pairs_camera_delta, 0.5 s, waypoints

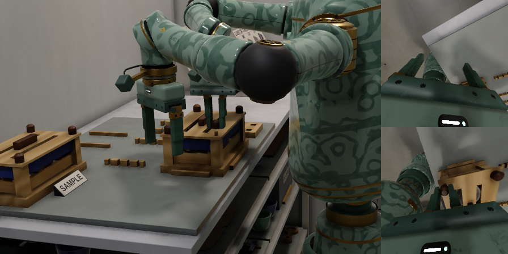R 62 -10 1399, 5 97 26, -95 -4 32, 20. L -53 30 1135, 5 96 26, -53 -20 82, 96. Base. Camera 500, -5 -96 -26

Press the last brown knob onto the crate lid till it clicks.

R: position x=+0 y=+18 z=+4 rotation rx=+0.0 ry=-0.1 rz=+0.0 grip=-19 | L: position x=+0 y=+0 z=+0 | base forward=+0 left=+0 turn_left=+0.0
